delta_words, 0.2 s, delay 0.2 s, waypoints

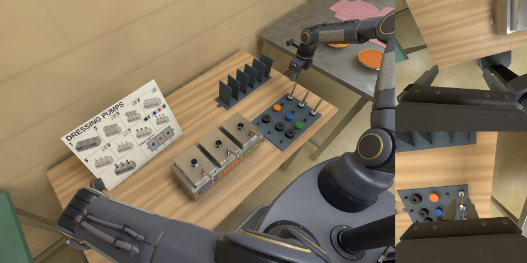R 435 767 811, -1 100 0, 76 0 65, 24. L -206 602 90, 0 100 0, 94 0 34, 110. Base. Camera 906, -4 83 55, 100 5 0

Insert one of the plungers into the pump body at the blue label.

R right 4 up 2 near 6 tipaway 0 L right 0 ccw 1 B500500499
